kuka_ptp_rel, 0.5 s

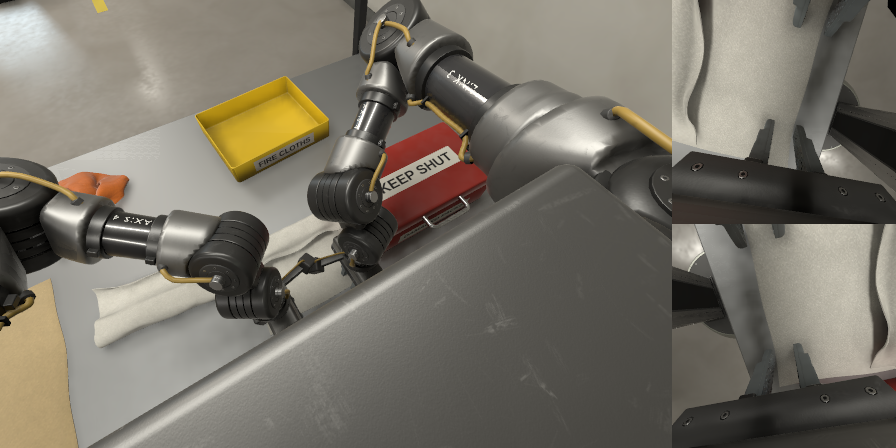R joints 81 17 -128 140 -65 -40 117, 273 -172 16, 4 7 -100, 100 0 4, 27. L joints 78 -8 -115 119 -66 -29 123, 279 -36 18, 3 -19 -98, -100 0 -3, 27. Torso joints 764. Base. Head -31 61. Camera 106 -34 642, 41 -25 -87, -52 -86 0

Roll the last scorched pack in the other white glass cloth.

R: PTP_REL {A1 -0.52, A2 0.54, A3 0.08, A4 -0.70, A5 0.34, A6 -0.09, A7 -1.28}
L: PTP_REL {A1 -0.54, A2 0.10, A3 -0.26, A4 -0.67, A5 0.33, A6 -0.24, A7 -0.82}
